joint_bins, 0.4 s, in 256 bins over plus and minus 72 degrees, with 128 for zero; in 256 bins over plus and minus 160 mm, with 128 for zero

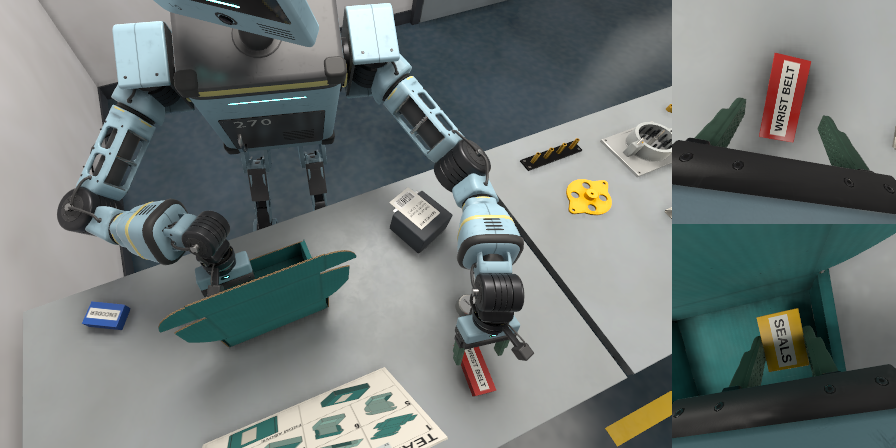R joints 87 34 -67 112 52 -91 -127, 525 -124 81, 37 9 -93, 26 -97 1, 43. L joints 92 35 -53 54 -125 76 16, 710 392 64, 35 3 -94, 7 -100 0, 86. Torso joints 423. Base. Camera 821 56 906, -49 7 -87, 14 99 0

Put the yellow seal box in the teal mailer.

122 127 124 122 121 136 126 73 128 120 127 109 128 118 120 199 128 128 128 128
